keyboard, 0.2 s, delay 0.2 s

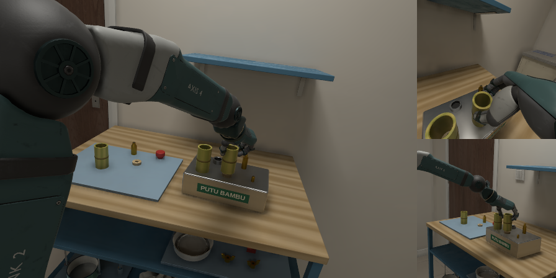R 105 295 654, -20 84 51, 93 0 37, 37, tips 15 20 124, 24 71 126, 7 71 125. Camera 458, 4 37 93, 99 -12 0

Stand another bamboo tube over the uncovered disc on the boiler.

> d1 f5 s1 x15
